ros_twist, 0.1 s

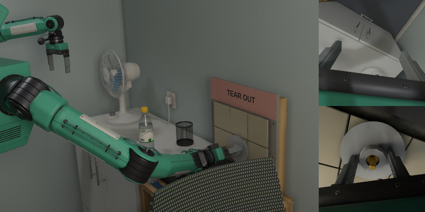R 770 -561 137, 94 -33 0, 29 82 -49, 57. L 532 222 443, 0 0 -100, 0 100 0, 110. Base. Camera -658 -1472 822, 71 65 -28, 66 -75 -6

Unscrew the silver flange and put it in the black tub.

right_twist: {linear: {x: -0.006, y: 0.005, z: 0.006}, angular: {x: 0.83, y: -0.35, z: 0.02}}
right_gripper: {position: 0.017}
left_twist: {linear: {x: 0.000, y: 0.000, z: 0.000}, angular: {x: 0.00, y: 0.00, z: 0.00}}
left_gripper: {position: 0.110}
cmd_vel: {linear: {x: 0.000, y: 0.000}, angular: {z: 0.00}}
